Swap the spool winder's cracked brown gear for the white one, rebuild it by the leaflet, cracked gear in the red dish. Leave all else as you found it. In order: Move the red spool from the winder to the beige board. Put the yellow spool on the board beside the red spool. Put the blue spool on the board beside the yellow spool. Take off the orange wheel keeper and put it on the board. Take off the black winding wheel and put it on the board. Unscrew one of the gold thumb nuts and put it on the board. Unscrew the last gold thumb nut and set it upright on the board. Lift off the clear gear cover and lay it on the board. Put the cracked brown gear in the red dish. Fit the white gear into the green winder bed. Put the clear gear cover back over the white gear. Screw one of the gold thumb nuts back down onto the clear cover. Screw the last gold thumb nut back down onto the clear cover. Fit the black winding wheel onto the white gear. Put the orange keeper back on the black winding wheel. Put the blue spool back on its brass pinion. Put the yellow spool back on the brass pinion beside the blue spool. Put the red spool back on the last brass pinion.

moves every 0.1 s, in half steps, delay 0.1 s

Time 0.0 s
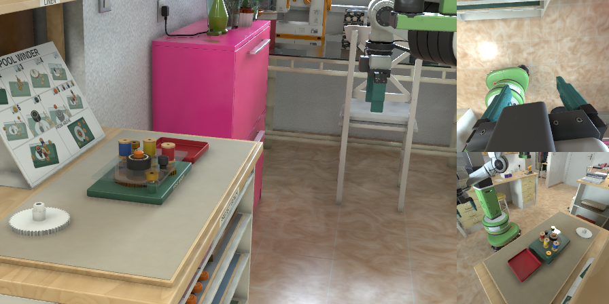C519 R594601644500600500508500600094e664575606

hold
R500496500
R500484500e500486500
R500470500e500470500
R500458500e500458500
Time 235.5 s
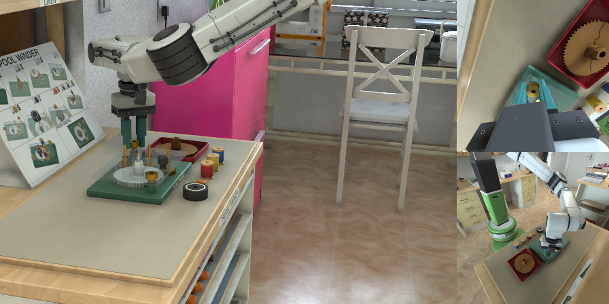C519 R446626623500600500595500531025e477553548

R500498496500612500500
R500498496500612500500
R500498496500612500500e486472500
R498498494500612500500
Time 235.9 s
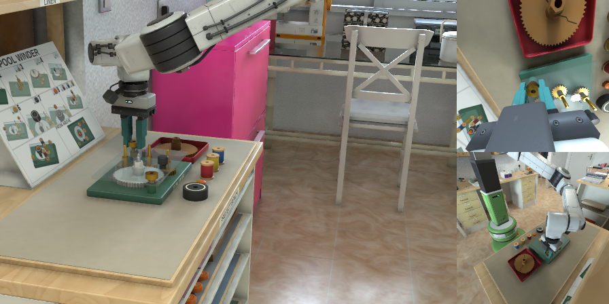C519 R447626623500600501587500450025e474547548

R497498495500612500500
R497498495500614500500e488474503
R496498498501614502500
R496498498501612502500
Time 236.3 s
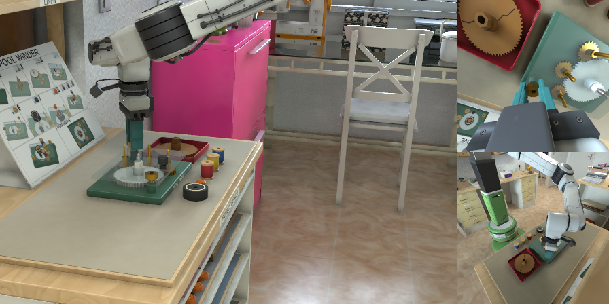C519 R447626623501600500520500402025e472542548

R496498498501604502510
R496498498501566502509e494484502
R496498498501524502500
hold
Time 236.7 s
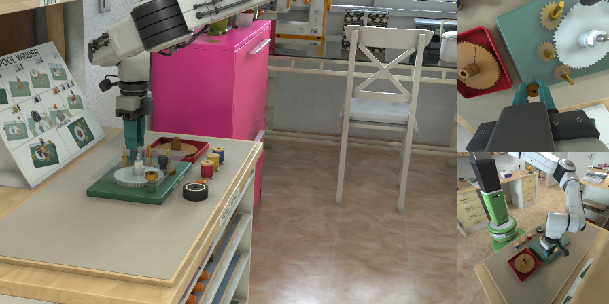C519 R447626623501600500461500408025e471539549

hold
hold
hold
hold
R501500502500454500500
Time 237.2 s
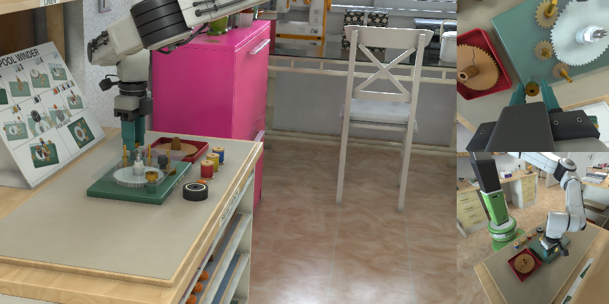C519 R446626623500600500461500408034e471539549

R501500502500408500500
R500500500500388500500e508518497
R500498500500388500500
R500498500499388498500
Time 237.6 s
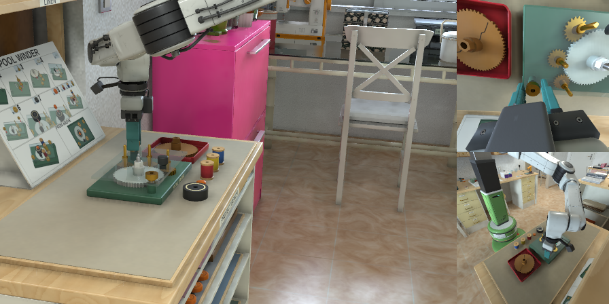C519 R446626623500600500524500403034e473543548

R500500500499386498500
R500500500498386501500e509520499
R502500499498388501500
R500498500500388500500
